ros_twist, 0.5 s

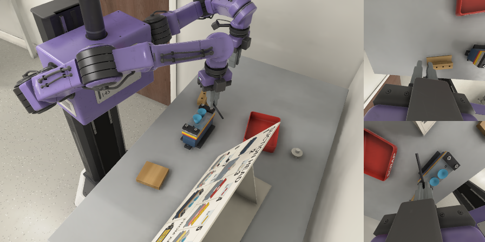R 414 154 141, 0 0 -100, -46 -89 0, 4. L 343 380 147, 0 0 -100, 9 -100 0, 15. Base. Camera 820 -469 808, -45 53 -72, 75 66 1

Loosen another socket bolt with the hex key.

right_twist: {linear: {x: 0.009, y: -0.144, z: 0.000}, angular: {x: -0.01, y: 0.00, z: -1.90}}
right_gripper: {position: 0.000}
left_twist: {linear: {x: 0.000, y: 0.000, z: 0.000}, angular: {x: 0.00, y: 0.00, z: 0.00}}
left_gripper: {position: 0.015}
cmd_vel: {linear: {x: 0.000, y: 0.000}, angular: {z: 0.000}}
